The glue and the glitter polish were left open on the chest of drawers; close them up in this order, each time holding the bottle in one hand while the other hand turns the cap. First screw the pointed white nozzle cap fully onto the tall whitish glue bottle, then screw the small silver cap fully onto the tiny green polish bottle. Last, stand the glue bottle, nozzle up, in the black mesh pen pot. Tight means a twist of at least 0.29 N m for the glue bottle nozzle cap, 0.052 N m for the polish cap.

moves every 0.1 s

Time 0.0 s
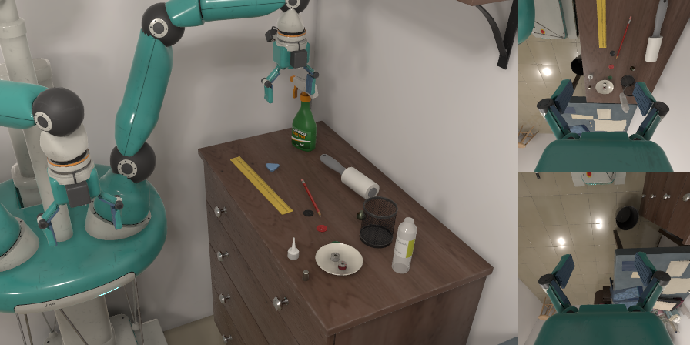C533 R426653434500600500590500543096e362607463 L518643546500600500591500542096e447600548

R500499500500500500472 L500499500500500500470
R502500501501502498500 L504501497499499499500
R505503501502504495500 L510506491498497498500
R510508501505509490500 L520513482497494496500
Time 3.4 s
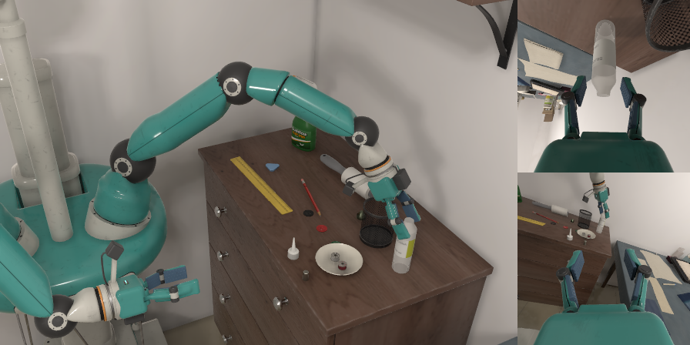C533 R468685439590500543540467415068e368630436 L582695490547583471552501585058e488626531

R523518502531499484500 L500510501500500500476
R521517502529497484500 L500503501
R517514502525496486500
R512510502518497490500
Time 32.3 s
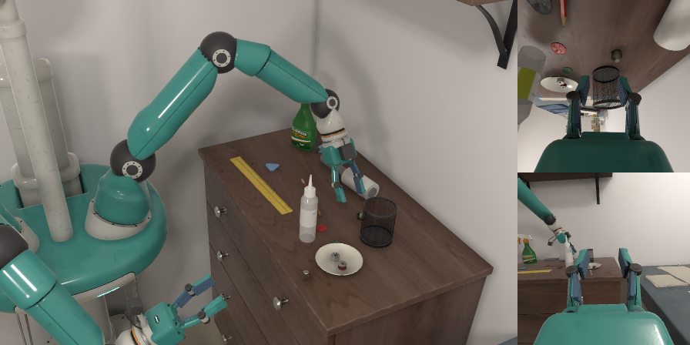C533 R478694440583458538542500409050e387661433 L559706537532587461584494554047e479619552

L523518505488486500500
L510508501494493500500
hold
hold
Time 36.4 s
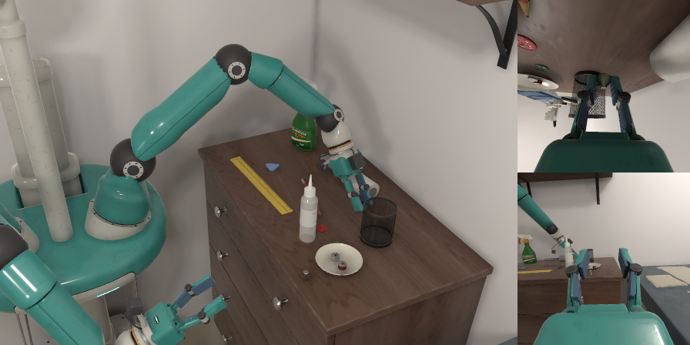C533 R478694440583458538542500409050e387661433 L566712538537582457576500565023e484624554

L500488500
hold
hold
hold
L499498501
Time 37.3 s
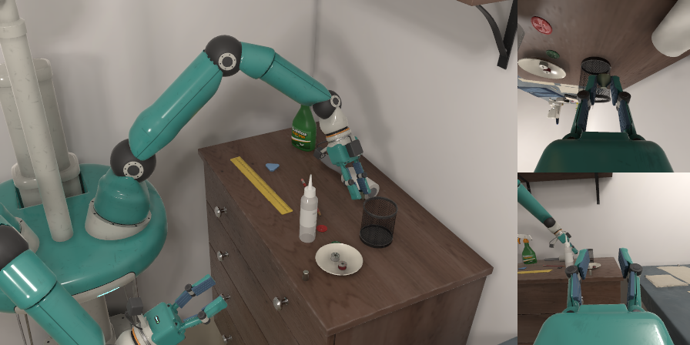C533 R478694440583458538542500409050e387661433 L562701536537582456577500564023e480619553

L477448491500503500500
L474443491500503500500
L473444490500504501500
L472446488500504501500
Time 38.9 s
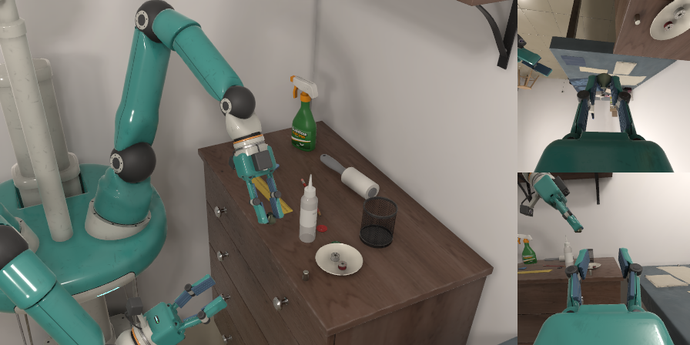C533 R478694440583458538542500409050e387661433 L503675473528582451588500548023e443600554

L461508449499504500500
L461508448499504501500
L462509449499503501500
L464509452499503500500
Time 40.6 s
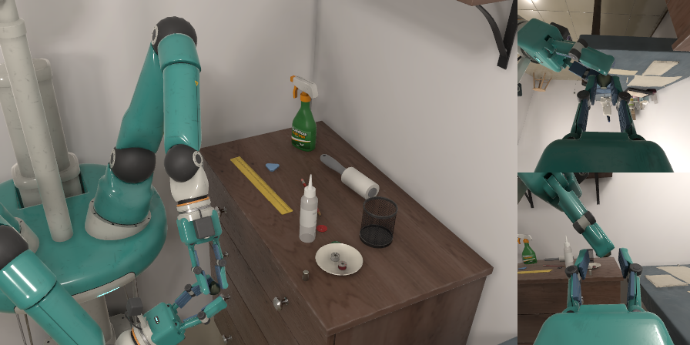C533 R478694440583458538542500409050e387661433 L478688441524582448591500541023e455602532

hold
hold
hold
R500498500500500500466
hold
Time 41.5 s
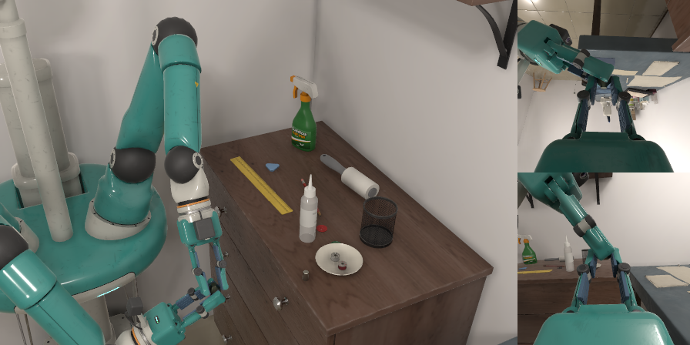C533 R478694440583458538542500409023e387661433 L478689441524582448591500541023e456602531

hold
R500499500500500500492
hold
hold
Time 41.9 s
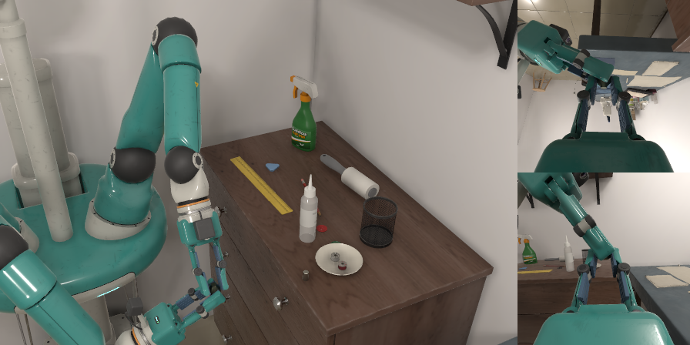C533 R478694440582458538542500409023e387661433 L478689441524582448591500541023e456602531

L499499501
hold
hold
L500499501500500500519
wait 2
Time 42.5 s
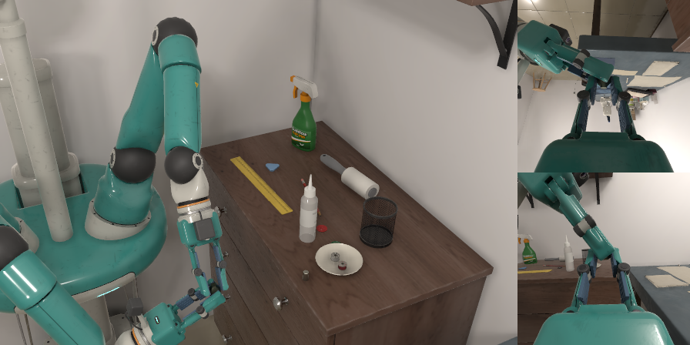C533 R478694440582458538542500409023e387662433 L478689441524582448591500541023e456602531

L499498501
R499498501
hold
hold
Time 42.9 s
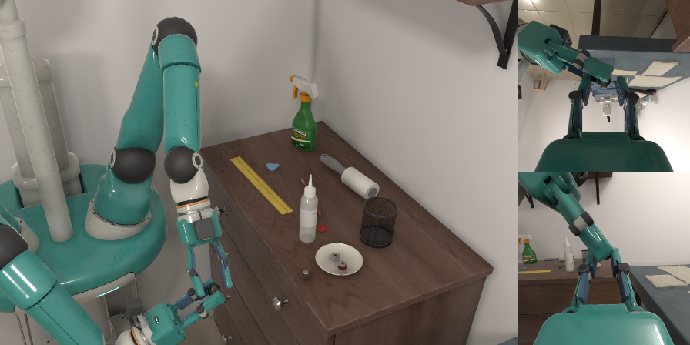C533 R478694440583458538542500409023e387661433 L478689441524582448591500541042e456602531

hold
hold
L500496500
L501491501500499501500
L506482506500495504500
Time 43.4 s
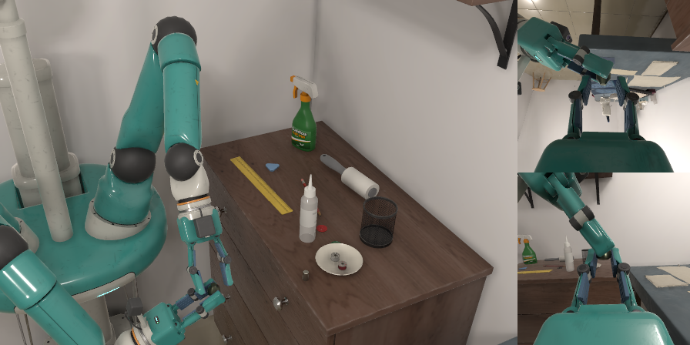C533 R478694440583458538542500409023e387661433 L479687441524582448590501543042e455602532

L512476511501489508496
L522480520503481514500
L531491527504473519500
L537509531505467521500
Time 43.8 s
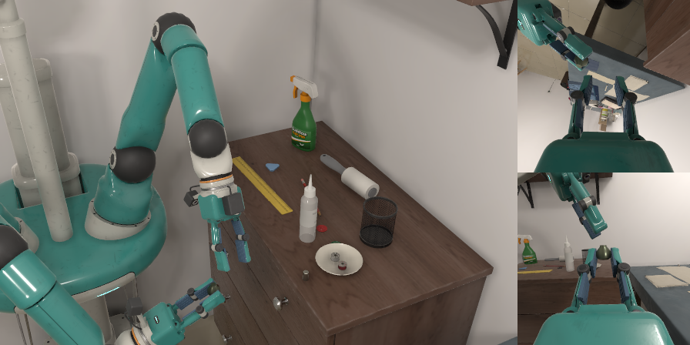C533 R478694440583458538542500409023e387661433 L490681450519589459569518570038e455601537

L540524533506463521500
L540531534507461519500
L540533535508461517500
L540534535509461515500
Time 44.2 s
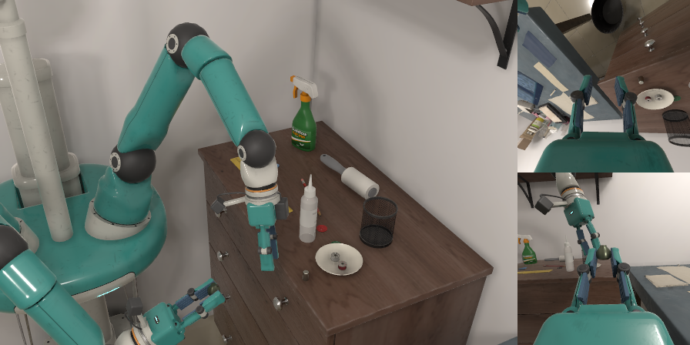C533 R478694440583458538542500409023e387661433 L507695466510597478513521597038e463605532

L540534534510460513500
L538533533511461511500
L535530530511465508500
L526522523509474505500
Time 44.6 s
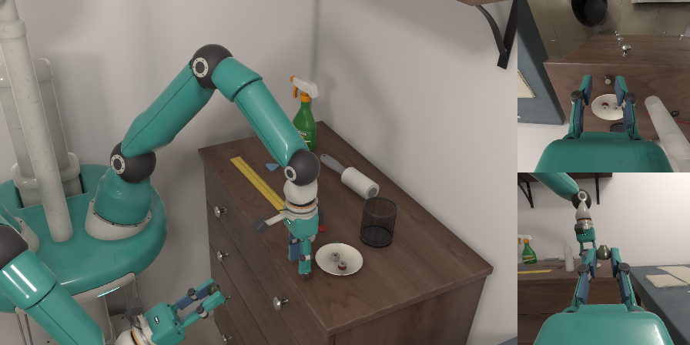C533 R478694440583458538542500409023e387661433 L523709479501600496457504590038e475614525

L516513515506483502500
L507505507503492500500
hold
L500499501
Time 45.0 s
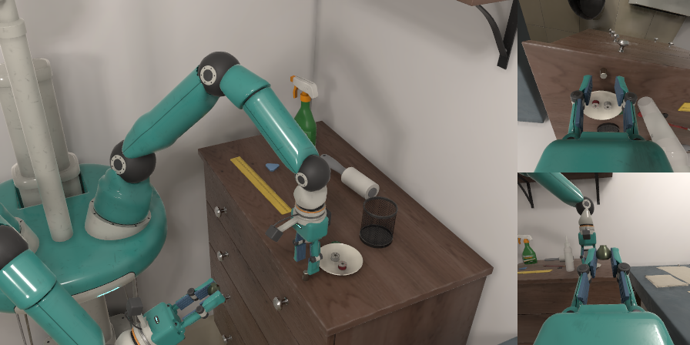C533 R478694440583458538542500409023e387661433 L526711482500600500448500585038e479618524

hold
L500500500
L500504500
L500509500500500500492
L500514501
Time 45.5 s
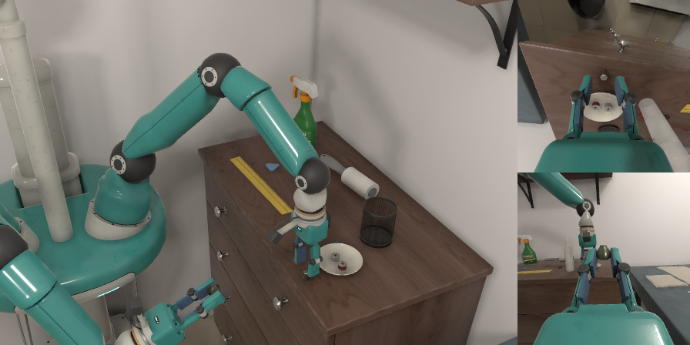C533 R478694440583458538542500409023e387661433 L526714482500600500448500585038e480619523

L500516501
L500512500
L500505500
hold
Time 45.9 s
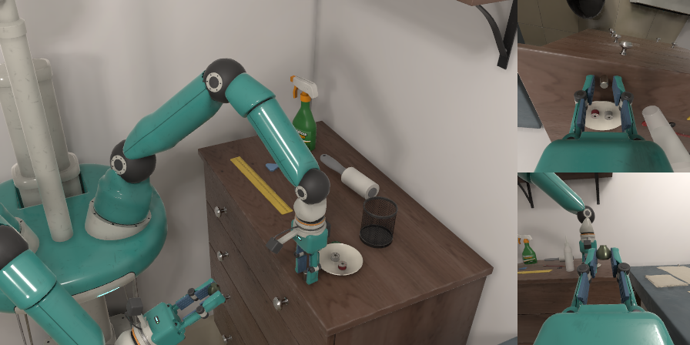C533 R478694440583458538542500409023e387661433 L526719482500600500448500585030e482621522

L499499501
L500499500500500500479
L500499500
hold
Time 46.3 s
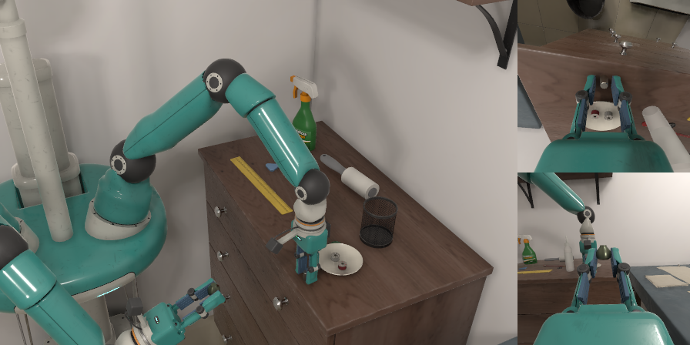C533 R478694440583458538542500409023e387661433 L526719482500600500448500585022e482621522

hold
hold
hold
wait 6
L500495501
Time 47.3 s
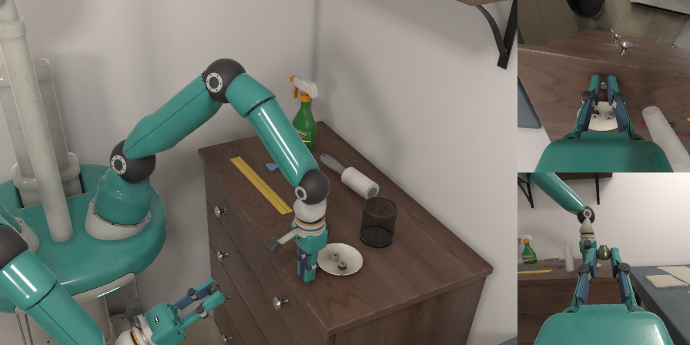C533 R478694440583458538542500409023e387661433 L526719482500600500448500585013e482621522

L500485501
L499475500
L499473500
L499478501
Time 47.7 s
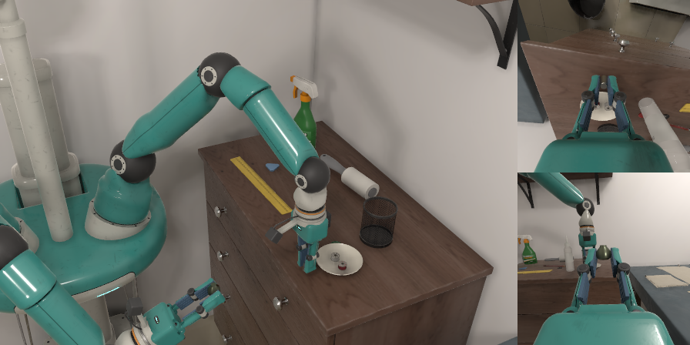C533 R478694440583458538542500409023e387661433 L526711481500600500448500585013e479618523

L500488501
hold
hold
hold
L500498501
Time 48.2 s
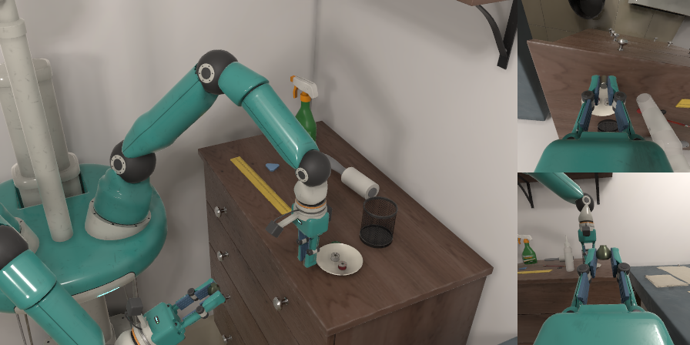C533 R478694440583458538542500409023e387661433 L526708482500600500448500585013e478617524

L497496498500498500500
L491492493500495500500
L482486485500492500500
L472478477500487500500
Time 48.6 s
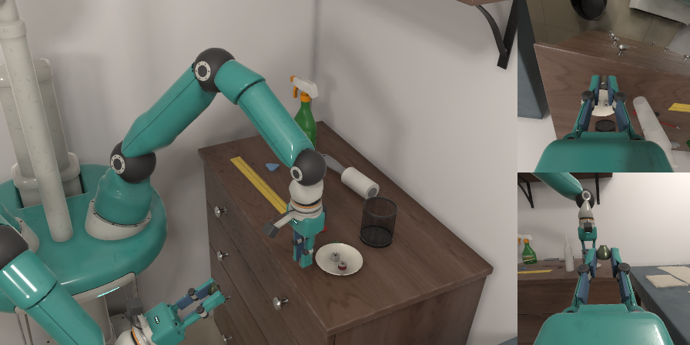C533 R478694440583458538542500409023e387661433 L522705478500600500442500581013e476615523

L464472471500483500500
L461469468500482500500
L460468466500481501500
L460468466499480501500
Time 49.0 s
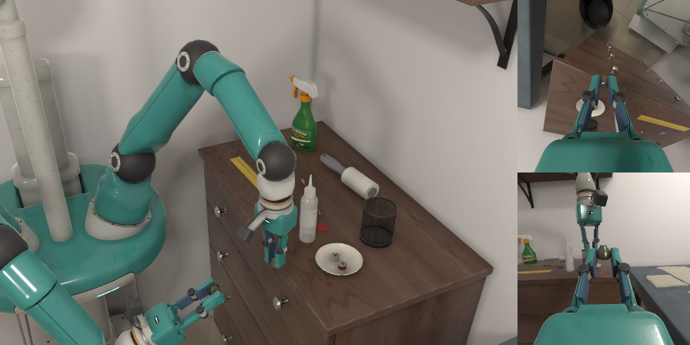C533 R478694440583458538542500409023e387661433 L506693464500600501422500563013e468610520

L459469466499480500500
L458470466500480500500
L460475466500481501500
L463483468499483501500
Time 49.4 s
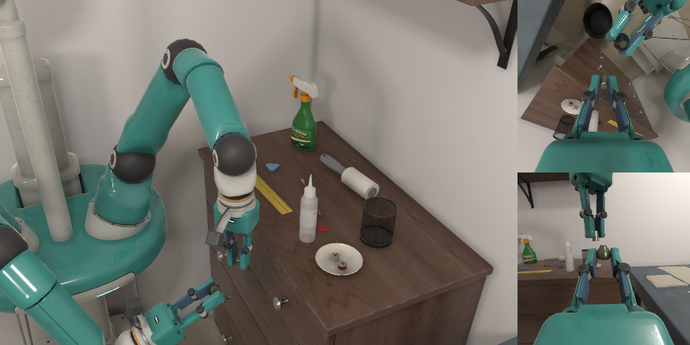C533 R478694440583458538542500409023e387661433 L488680449501600500407500537013e462608514

L470493475499486501500
L480501484500491500500
L490505492500496500500
L497504498
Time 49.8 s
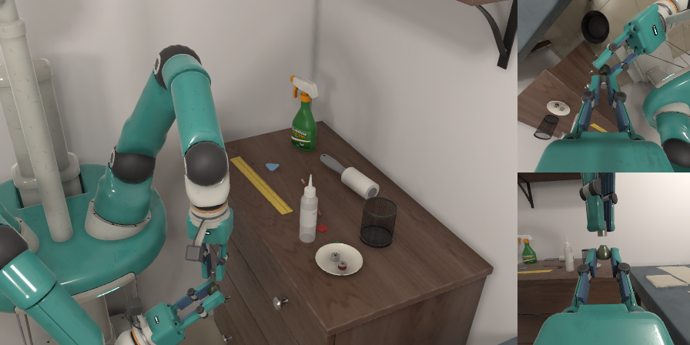C533 R478694440583458538542500409023e387661433 L479680440500600500403500523013e460609509

L499502501
L500500501
hold
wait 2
L499500500
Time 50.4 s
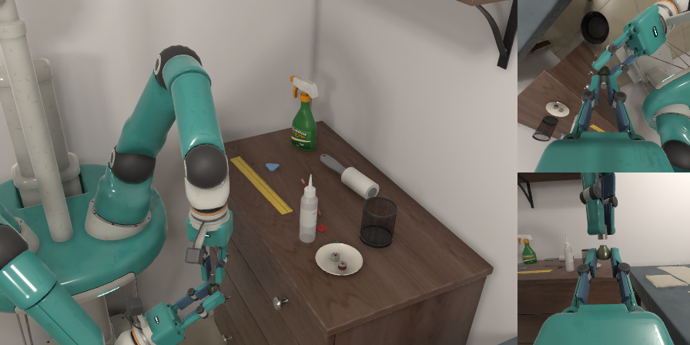C533 R478694440583458538542500409023e387661433 L478681440500600500403500523013e460609509

L499502500
L500503500
L500503501500502500500
L500501501500513500500
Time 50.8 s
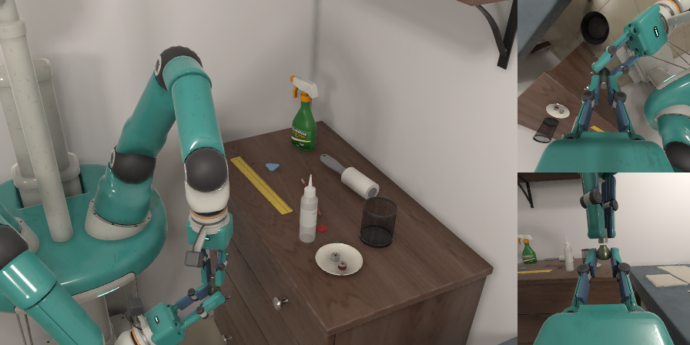C533 R478694440583458538542500409023e387661433 L478682440500600500404500527013e460609508

R500498501500500499500 L500500501500527500500
L500500501500541500500
L500500501500550500500
L499499500500554500500
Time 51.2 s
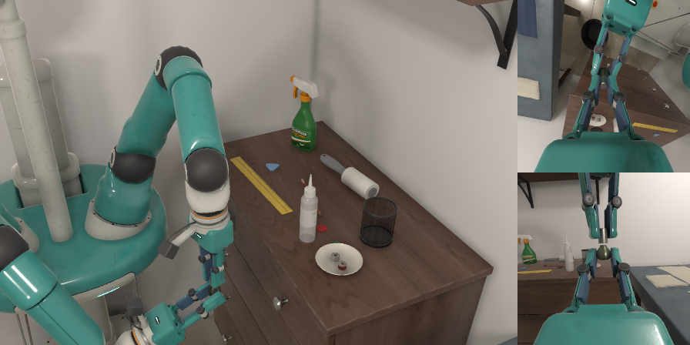C533 R478694440583458538542500409023e388662433 L479682440500600500440500580013e460609508

L499499500500555500500
L499500500500555500500
L500500501500555500500
L500500501500555500500
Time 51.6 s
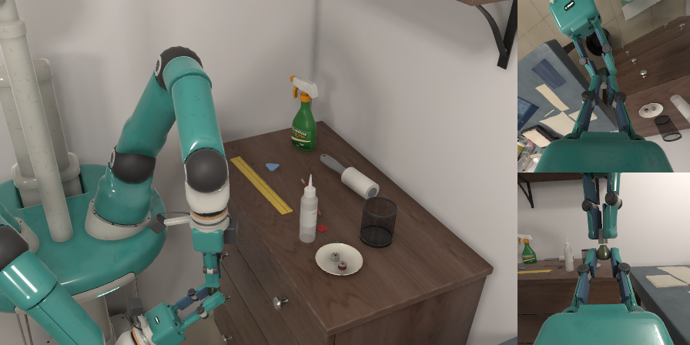C533 R478694440582458538542500409023e387662433 L479683440500600500519500598013e460609508

L500500501500555500500
L499499501500555500500
L499499500500556500500
L499500501500556500500
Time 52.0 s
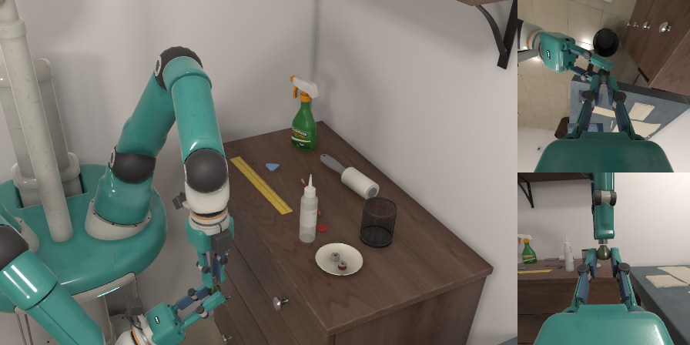C533 R478694440582458538542500409023e387662433 L478683440500600500586500551013e460609508

L499500501500555500500
L500499501500555500500
L500499501500555500500
L500500501500555500500
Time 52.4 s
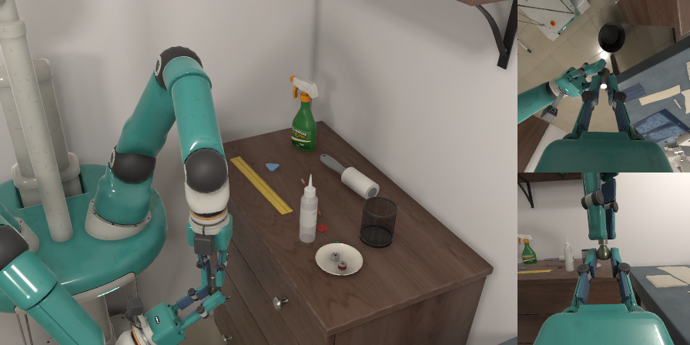C533 R478694440582458538542500409023e387662433 L478683440500600500596500471013e460609508

L499500501500555500500
L499499501500555500500
L500499501500555500500
L500499501500555500500
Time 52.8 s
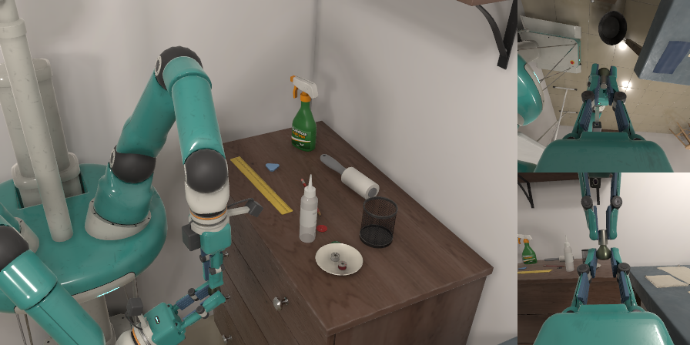C533 R478694440582458538542500409023e387662433 L478683440500600500543500410013e460609508

L500500501500555500500
L500500501500550500500
L500499501500543500500
L500499501500537500500
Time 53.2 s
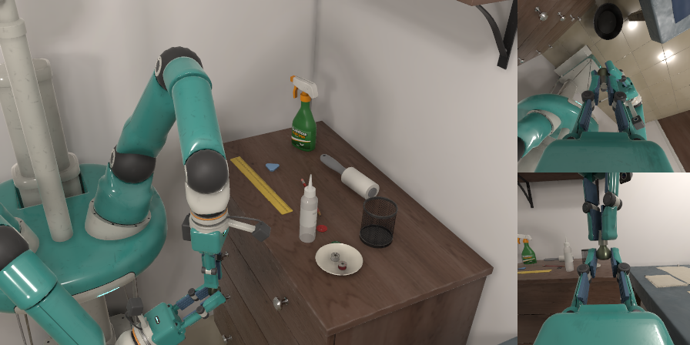C533 R478694440583458538541500409023e387662433 L478683440500600500473500404013e460609508

L500499501499532500500
L499499501499528500500
L499499501500524500500
L500499501500520500500
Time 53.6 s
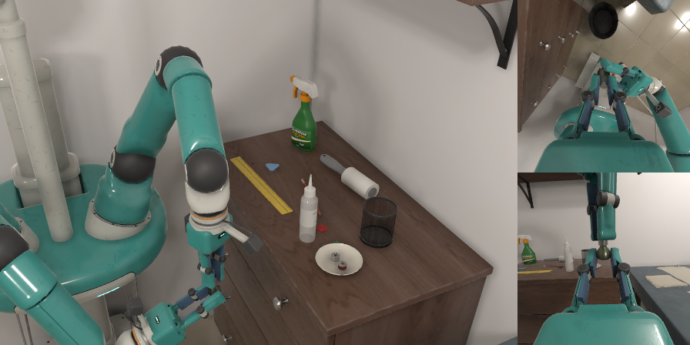C533 R478694440583458537541500409023e388662433 L478683440500600500438500422013e460609508

L500499500500517500500
L500499501500510500500
hold
hold
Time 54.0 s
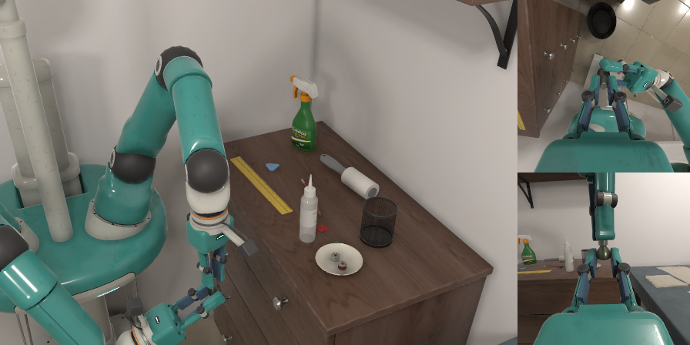C533 R478694440583458538541500409023e388662433 L478683440500600500429499430013e460609508

L500499500500500499521
hold
L499499501500500500500
hold
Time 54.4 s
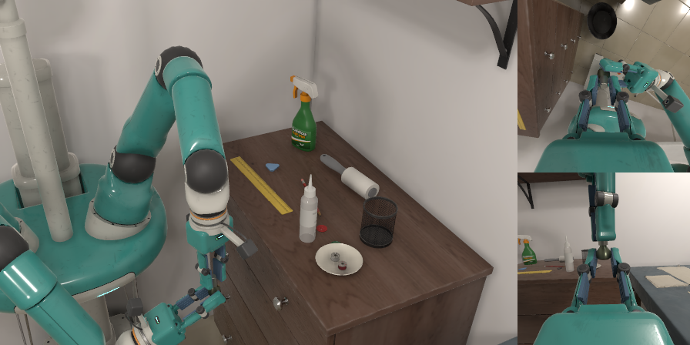C533 R478694440582458538542500409023e388662433 L478683440500600500429500430025e460609508

hold
hold
hold
L500499500
L500499500500498500500
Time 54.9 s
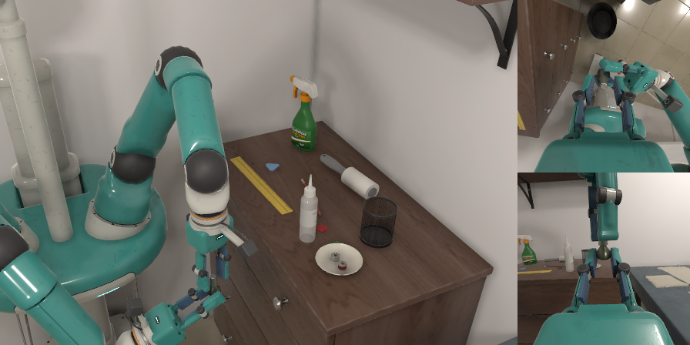C533 R478694440582458538542500409023e388662433 L478683440500600500429500429034e460609508

L500498500499492500500
L500498501498485500500
L500498501498475500500
L499497501497465501500
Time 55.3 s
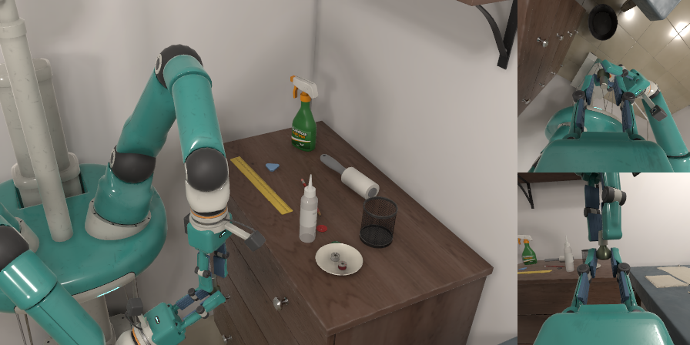C533 R478694440582458538542500409023e388662433 L478683440500600497453498412034e460609509

L499497500496460502500
L500497501495458502500
L500497501495458502500
L500497501496458503500
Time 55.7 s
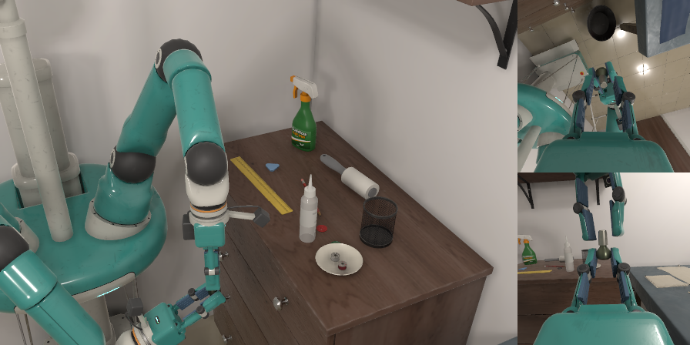C533 R478694440582458538542500409023e388662433 L478682440501600490515490402034e460607513

L500498500496458504500
L500499500495458505500
L500498501495458506500
L500498501495458507500
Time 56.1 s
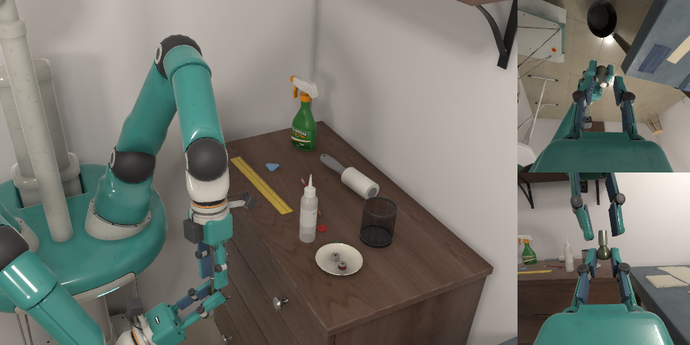C533 R478694440582458538542500409023e388662433 L478682440501599484571488431034e459606516

L500499500495458507500
L499499500496458507500
L499499500496460508500
L499499500496464508500
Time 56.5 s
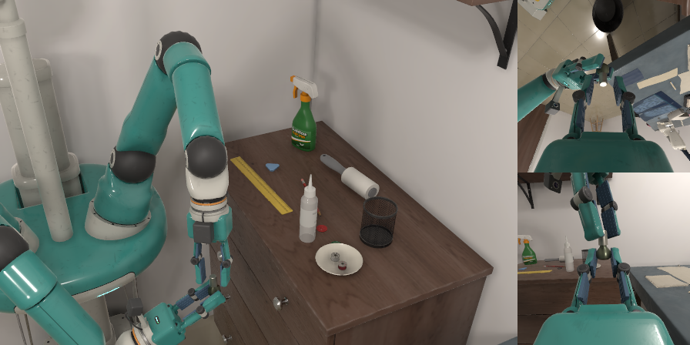C533 R478694440582458538542500409023e388662433 L478682440502598478599495486034e459605519

L500499501497473506500
L500498501497483504475
L500499501499492502500
hold
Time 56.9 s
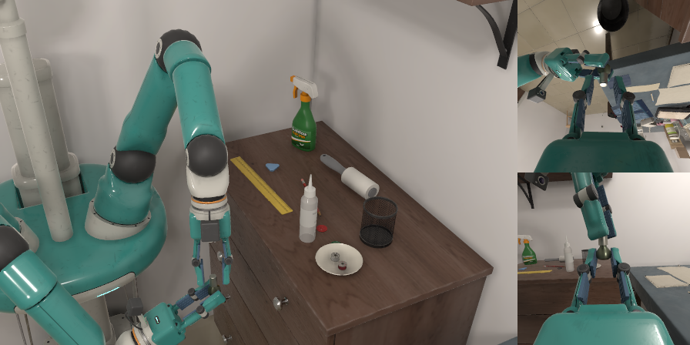C533 R478694440582458538542500409023e388662433 L478682440502597476600500508030e459605520

hold
hold
hold
hold
L499498500499500500496
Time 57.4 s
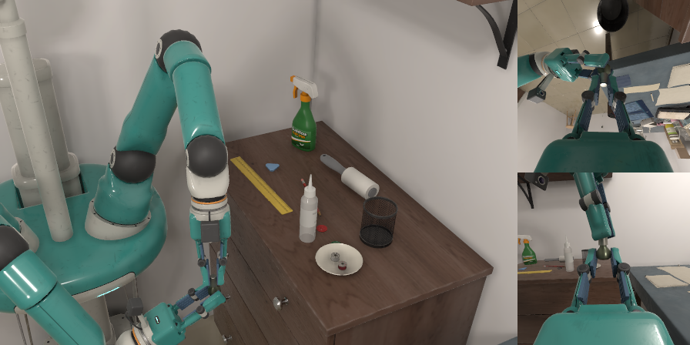C533 R478694440582458538542500409023e388662433 L479682440502597476600500508013e459605520

L499498500499500500504
L500498501500500500500
hold
hold
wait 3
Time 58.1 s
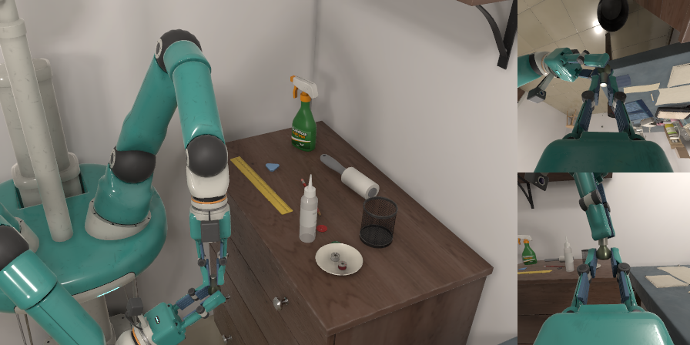C533 R478694440582458538542500409023e388662433 L479682440502597476600500508012e459605520

R499499501500500500525
hold
hold
hold
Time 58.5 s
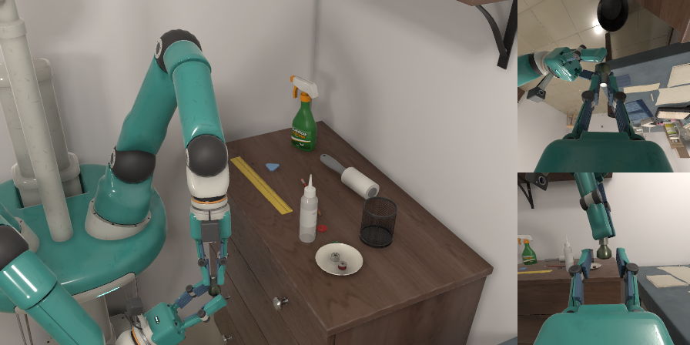C533 R478694440582458538542500409048e387661433 L479682440502597476600500508012e459605520

hold
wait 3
L499498500
L499497500
L502493503
